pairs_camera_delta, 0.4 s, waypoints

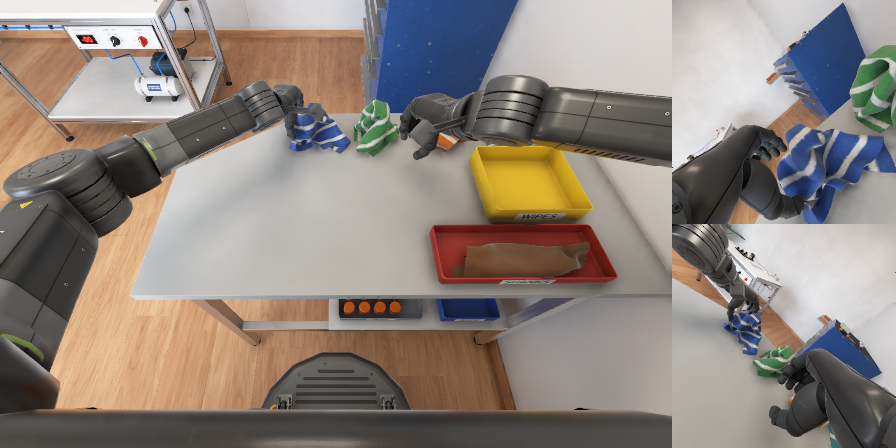R 150 -156 578, -7 36 93, -33 -89 31, 32, tips 15 23 124, 21 70 125, 4 70 125, -13 71 121, -28 72 109. L -102 -259 745, 4 25 97, -13 96 -24, 66, tips 15 -6 124, 21 -87 125, 4 -87 125, -13 -88 122, -28 -90 109. Base. Head 0 55. Camera 554, 0 -53 -85

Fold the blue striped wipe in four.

R: position x=+0 y=+0 z=+0 thumb thumb_x=+0 thumb_y=-1 thumb_z=+0 index index_x=+0 index_y=+0 index_z=+0 middle middle_x=+0 middle_y=+1 middle_z=+0 ring ring_x=+0 ring_y=+0 ring_z=+0 little little_x=+0 little_y=-1 little_z=+0 | L: position x=-1 y=+3 z=+6 rotation rx=+0.1 ry=+0.0 rz=-0.1 grip=-1 thumb thumb_x=+0 thumb_y=+0 thumb_z=+0 index index_x=+0 index_y=+0 index_z=+0 middle middle_x=+0 middle_y=+0 middle_z=+0 ring ring_x=+0 ring_y=+0 ring_z=+0 little little_x=+0 little_y=+0 little_z=+0 | head pan=+0.0 tilt=-0.1
